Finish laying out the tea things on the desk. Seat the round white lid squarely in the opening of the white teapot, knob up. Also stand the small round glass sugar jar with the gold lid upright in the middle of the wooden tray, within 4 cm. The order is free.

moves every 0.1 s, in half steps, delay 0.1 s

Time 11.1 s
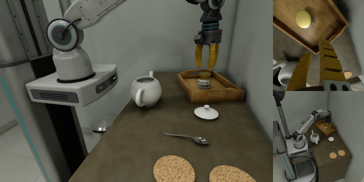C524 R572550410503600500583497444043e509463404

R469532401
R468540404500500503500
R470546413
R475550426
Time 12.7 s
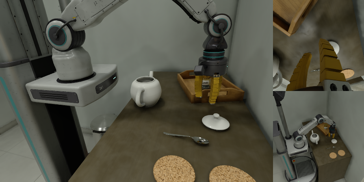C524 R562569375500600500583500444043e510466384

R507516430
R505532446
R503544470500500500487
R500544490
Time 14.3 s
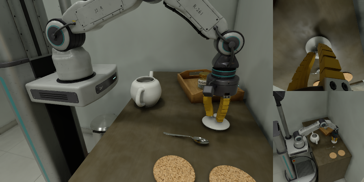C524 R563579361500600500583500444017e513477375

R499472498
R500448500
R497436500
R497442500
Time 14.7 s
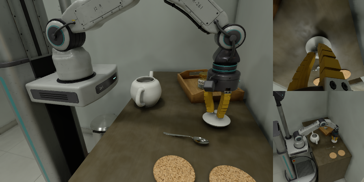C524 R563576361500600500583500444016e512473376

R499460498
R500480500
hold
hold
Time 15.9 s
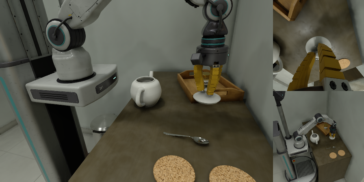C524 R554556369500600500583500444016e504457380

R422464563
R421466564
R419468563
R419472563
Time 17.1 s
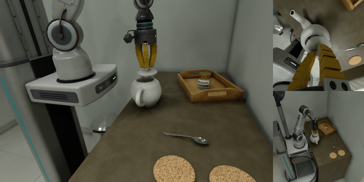C524 R507544408500600500583500444016e471428402

R491514504
hold
hold
hold
hold
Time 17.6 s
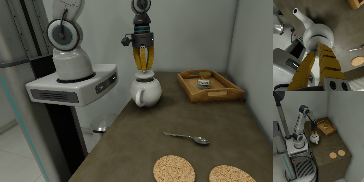C524 R505547409500600500583500444016e472429403

hold
R502500496
hold
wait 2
R499508498
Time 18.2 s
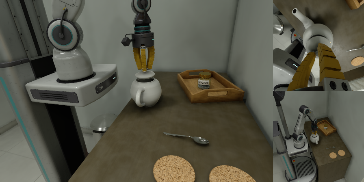C524 R506547409500600500583500444016e472429403

R500518500
R500520500
R500516500
R500514497
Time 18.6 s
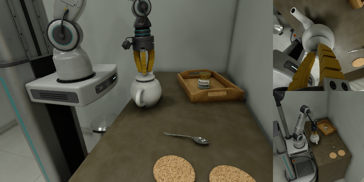C524 R505550409500600500583500444016e475430404

R500514497
hold
hold
hold
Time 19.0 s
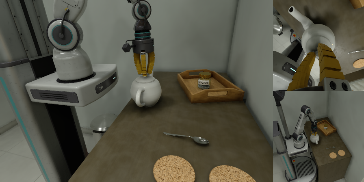C524 R505552409500600500583500444016e477431404

R500502497500500500518
hold
hold
hold
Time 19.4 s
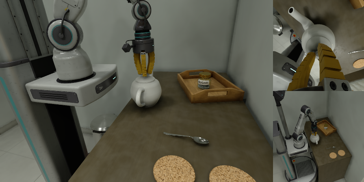C524 R505552409500600500583500444017e477431404

hold
hold
R499496498500500500540
R499486498500500500540
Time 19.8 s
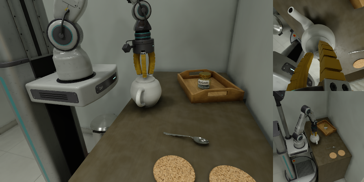C524 R505552409500600500583500444035e477431404

R500470497500500500540
R502448499500500500540
R502432499500500500540
R499424498500500500536
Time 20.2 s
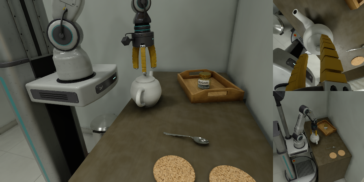C524 R506546409500600500583500444065e472428403

R500426497
R500440497
R500460497
R500482497
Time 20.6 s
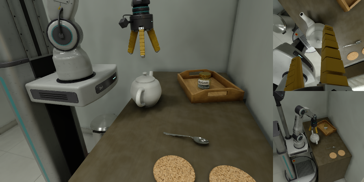C524 R505530409500600500583500444101e459423401

hold
hold
hold
hold
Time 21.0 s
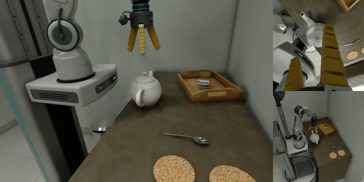C524 R505529409500600500583500444101e457423401

hold
hold
hold
hold
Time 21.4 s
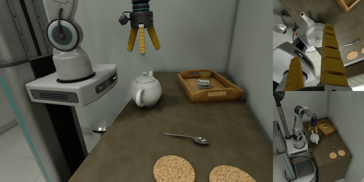C524 R505529409500600500583500444101e457423401

hold
hold
hold
hold
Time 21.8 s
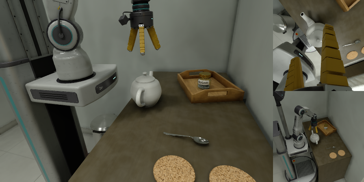C524 R505529409500600500583500444101e457423401

done
